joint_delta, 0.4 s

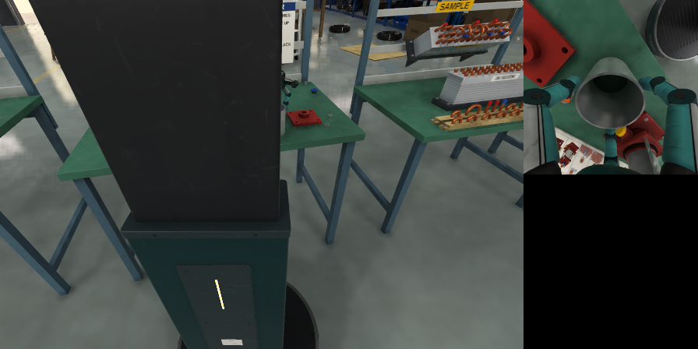R joints 5 42 86 -32 -100 -139, 598 -105 881, 0 0 -100, -51 86 0, 95, tips 0 -57 152, 48 28 152, -48 28 153. Torso joints 572. Base. Camera -402 -91 1328, 79 3 -62, 2 -100 -3

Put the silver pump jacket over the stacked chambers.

R500505504499492495481t500517498i477486496m522487496 B500500500
